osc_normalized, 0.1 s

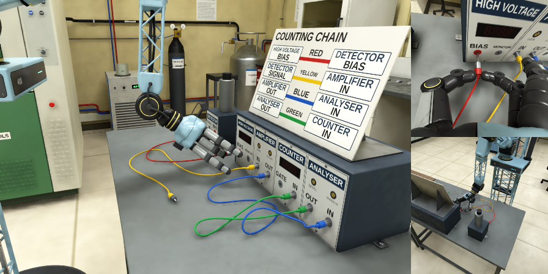R 723 -85 52, 80 -15 -59, -7 -99 15, 8, tips 0 -19 158, 30 97 175, 0 12 161, -30 98 175. Camera 442 -917 418, 24 91 -33, 97 -26 0

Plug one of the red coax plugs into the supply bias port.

[0.007, 0.003, -0.002, 0.000, 0.000, 0.000, 1.00, 0.000, 0.000, 0.000, 0.000, 0.000, 0.000, 0.000, 0.000, 0.000, 0.000, 0.000, 0.000]
